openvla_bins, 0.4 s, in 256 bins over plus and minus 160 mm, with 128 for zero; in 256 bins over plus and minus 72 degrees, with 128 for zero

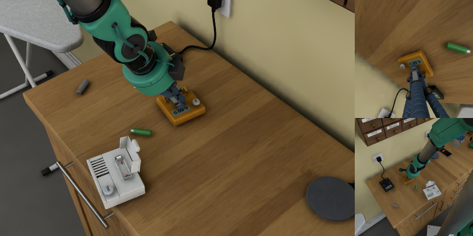R 4 -40 1054, 37 38 85, -63 77 -7, 2. Camera 791, -3 -67 -74

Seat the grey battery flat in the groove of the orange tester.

107 111 108 127 126 131 80
